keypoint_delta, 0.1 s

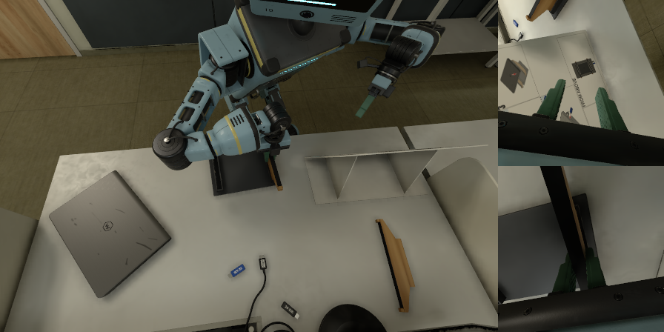R 92 729 432, 1 100 -6, 98 1 19, 15. L 392 591 530, -39 77 -50, 47 64 61, 45. Base. Camera 774, 2 88 48, 100 -2 0

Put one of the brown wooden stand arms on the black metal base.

R500505493513500514485500508 L500500500 B500500500
